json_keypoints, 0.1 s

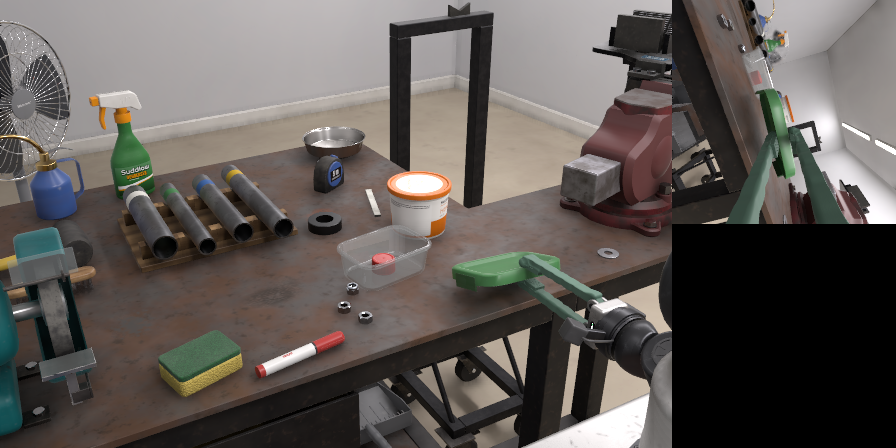R 498 -196 63, 100 0 1, -1 -7 100, 13. Camera -186 434 593, 81 -38 -44, -44 -90 -4
{"arm": {"points": [378.2, -196.1, 62.2, 498.3, -194.5, 46.4, 498.1, -196.8, 79.6]}}

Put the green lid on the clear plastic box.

{"arm": {"points": [406.8, -174.9, 76.6, 527.0, -169.5, 63.3, 526.3, -171.1, 95.2]}}
